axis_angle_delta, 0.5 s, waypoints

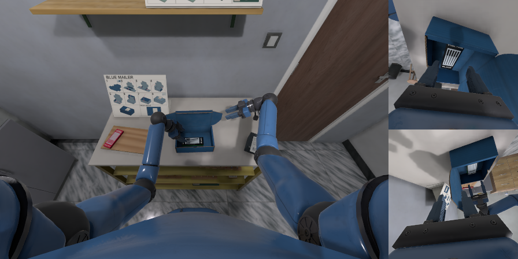R 654 -200 1000, 10 81 -58, -99 12 -1, 39. L 563 68 910, 15 -46 -87, 98 17 8, 65. Base. Head 0 55. Camera 103 -1 1628, 57 0 -82, 0 -100 0

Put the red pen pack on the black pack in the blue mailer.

right position: 0.0 0.0 0.0
left position: 0.5 19.3 -0.1; rotation: 0.01 0.28 0.96 26.5; gripper: 6.8
base: 0.0 0.0 0.0
head: 0.1 0.0
